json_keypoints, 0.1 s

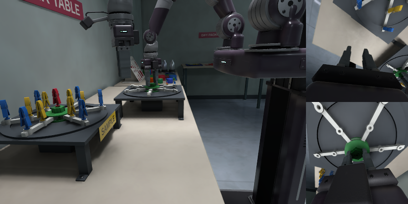R 435 -171 135, 0 -1 -100, 83 56 0, 34. L 474 233 234, -1 0 -100, 37 -93 0, 36. Base. Camera 347 750 291, 9 -96 -27, -100 -8 -3
{"right": {"points": [434.5, -169.8, 254.5, 412.0, -185.9, 134.7, 457.0, -155.6, 134.4]}, "left": {"points": [474.6, 233.3, 353.9, 484.3, 206.9, 233.9, 463.2, 259.2, 234.0]}, "base": [0.0, 0.0, 0.000]}

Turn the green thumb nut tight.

{"right": {"points": [435.0, -169.7, 254.2, 412.5, -172.7, 134.3, 456.7, -167.6, 134.1]}, "left": {"points": [474.6, 233.5, 353.8, 484.3, 207.1, 233.8, 463.2, 259.4, 233.8]}, "base": [0.1, 0.1, 0.000]}
